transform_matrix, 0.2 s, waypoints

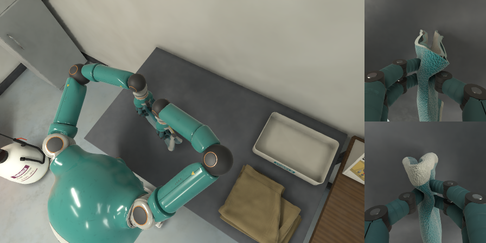R 390 -84 168, -7 1 -100, -93 37 7, 3, tips 0 -9 144, 12 11 146, -12 12 146. L 434 65 168, -7 1 -100, 93 -37 -7, 4, tips 0 9 143, 12 -12 145, -12 -13 146. Base. Camera 164 -422 1170, 28 28 -92, 53 -84 -10
right matrix: -0.371 -0.926 -0.070 0.390 -0.928 0.371 0.014 -0.084 0.013 0.070 -0.997 0.168; gripper: 0.003; thumb: 0.000 -0.009 0.144; index: 0.012 0.011 0.146; middle: -0.012 0.012 0.146
left matrix: 0.371 0.926 -0.070 0.434 0.928 -0.371 0.013 0.065 -0.015 -0.070 -0.997 0.168; gripper: 0.004; thumb: 0.000 0.009 0.143; index: 0.012 -0.012 0.145; middle: -0.012 -0.013 0.146
base: 0.000 0.000 0.000

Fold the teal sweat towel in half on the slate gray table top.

right matrix: -0.271 -0.958 -0.092 0.386 -0.962 0.271 0.009 -0.088 0.016 0.091 -0.996 0.165; gripper: 0.000; thumb: 0.000 0.019 0.126; index: 0.012 -0.010 0.135; middle: -0.012 -0.010 0.135
left matrix: 0.263 0.960 -0.099 0.413 0.965 -0.262 0.019 0.069 -0.007 -0.100 -0.995 0.165; gripper: 0.000; thumb: 0.000 -0.017 0.127; index: 0.012 0.009 0.135; middle: -0.012 0.009 0.135
